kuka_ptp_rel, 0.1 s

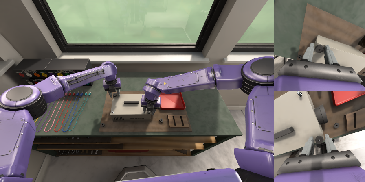R joints 108 32 54 110 77 71 67, 444 -111 127, 1 0 -100, -27 -96 0, 38. L joints 90 19 74 69 -58 -88 -102, 587 89 127, 0 -1 -100, 6 -100 1, 38. Torso joints 817. Base. Head -6 52. Camera 126 -8 727, 62 -6 -78, -10 -100 0

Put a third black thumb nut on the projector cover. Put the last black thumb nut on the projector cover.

R: PTP_REL {A1 0.41, A2 -0.28, A3 -0.50, A4 -0.08, A5 0.62, A6 -0.55, A7 -10.55}
L: PTP_REL {A1 1.21, A2 -0.35, A3 -1.96, A4 0.15, A5 1.11, A6 1.35, A7 10.51}
